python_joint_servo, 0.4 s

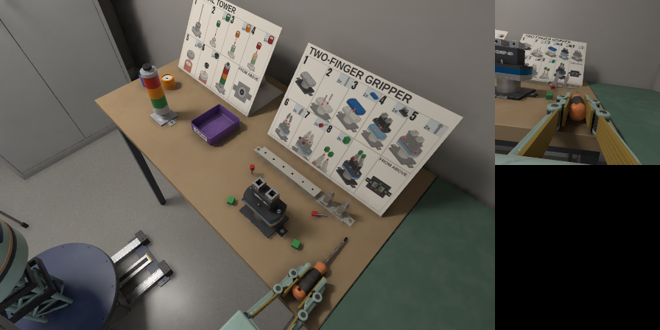R joints 68 75 98 -69 -83 7, 639 -693 18, 100 -1 -7, -1 -100 0, 32. Torso joints 152. Base. Camera 428 -722 687, 40 44 -80, 73 -69 -1
arm.servo_j([1.196, 1.310, 1.708, -1.198, -1.452, 0.115])
arm.gripper.move(0.032)
torso.move(0.152)
base.move(0.000, 0.000, 0.000)

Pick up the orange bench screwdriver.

arm.servo_j([1.195, 1.291, 1.725, -1.194, -1.446, 0.114])
arm.gripper.move(0.000)
